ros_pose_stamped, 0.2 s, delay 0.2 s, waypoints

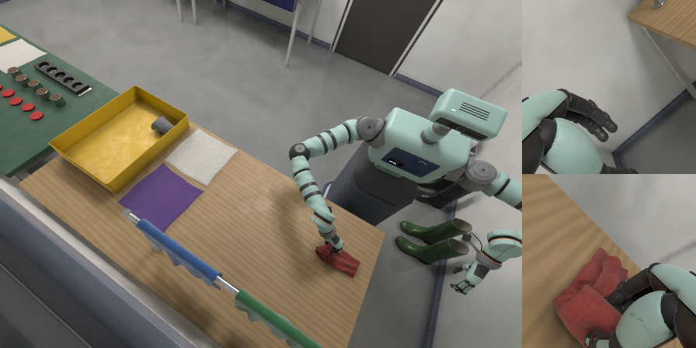R 552 -142 843, 2 1 -100, 22 98 1, 13, tips 13 24 105, 18 50 105, 3 50 105. L 493 269 972, 0 -1 -100, -100 0 0, 40, tips 13 -13 104, 18 -66 105, 3 -66 105. Base. Camera 968 -366 1832, -50 -17 -85, -46 88 10
right_pose: {position: {x: 0.5516, y: -0.1424, z: 0.8432}, orientation: {x: 0.110, y: 0.994, z: 0.006, w: 0.010}}
right_gripper: {position: 0.0133}
right_thumb: {thumb_x: 0.0126, thumb_y: 0.0239, thumb_z: 0.1047}
right_index: {index_x: 0.0176, index_y: 0.0500, index_z: 0.1053}
right_middle: {middle_x: 0.0033, middle_y: 0.0497, middle_z: 0.1049}
left_pose: {position: {x: 0.4926, y: 0.2693, z: 0.9722}, orientation: {x: 0.709, y: -0.706, z: 0.001, w: 0.003}}
left_gripper: {position: 0.0402}
left_thumb: {thumb_x: 0.0125, thumb_y: -0.0134, thumb_z: 0.1041}
left_index: {index_x: 0.0179, index_y: -0.0661, index_z: 0.1051}
left_middle: {middle_x: 0.0032, middle_y: -0.0662, middle_z: 0.1049}
base: {forward: 0.0000, left: 0.0000, turn_left: 0.000}

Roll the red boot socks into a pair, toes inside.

right_pose: {position: {x: 0.5525, y: -0.1360, z: 0.8484}, orientation: {x: 0.096, y: 0.993, z: -0.071, w: -0.003}}
right_gripper: {position: 0.0000}
right_thumb: {thumb_x: 0.0127, thumb_y: 0.0269, thumb_z: 0.1043}
right_index: {index_x: 0.0175, index_y: 0.0479, index_z: 0.1047}
right_middle: {middle_x: 0.0033, middle_y: 0.0489, middle_z: 0.1049}
left_pose: {position: {x: 0.4925, y: 0.2692, z: 0.9723}, orientation: {x: 0.706, y: -0.709, z: 0.002, w: -0.001}}
left_gripper: {position: 0.0404}
left_thumb: {thumb_x: 0.0129, thumb_y: -0.0126, thumb_z: 0.1039}
left_index: {index_x: 0.0179, index_y: -0.0660, index_z: 0.1051}
left_middle: {middle_x: 0.0032, middle_y: -0.0661, middle_z: 0.1048}
base: {forward: 0.0000, left: 0.0007, turn_left: 0.000}
